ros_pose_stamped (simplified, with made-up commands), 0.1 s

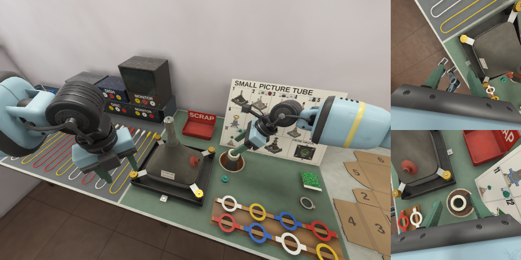R 569 -161 109, 15 49 -86, 93 -37 -5, 66. L 406 193 196, 0 0 -100, 51 -86 0, 56. Base. Head 0 44. Camera 196 -1 555, 72 0 -70, -1 -100 0
right_pose: {position: {x: 0.5689, y: -0.1608, z: 0.1087}, orientation: {x: -0.802, y: -0.535, z: -0.204, w: 0.171}}
right_gripper: {position: 0.0664}
left_pose: {position: {x: 0.4062, y: 0.1926, z: 0.1957}, orientation: {x: 0.964, y: 0.265, z: 0.001, w: 0.002}}
left_gripper: {position: 0.0564}
base: {forward: 0.0000, left: 0.0000, turn_left: 0.000}
head: {pan: -0.006, tilt: 0.772}

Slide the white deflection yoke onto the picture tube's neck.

right_pose: {position: {x: 0.5682, y: -0.1651, z: 0.1089}, orientation: {x: -0.770, y: -0.575, z: -0.221, w: 0.165}}
left_pose: {position: {x: 0.4054, y: 0.1928, z: 0.1956}, orientation: {x: 0.964, y: 0.265, z: 0.000, w: 0.002}}
base: {forward: -0.0001, left: 0.0000, turn_left: 0.000}
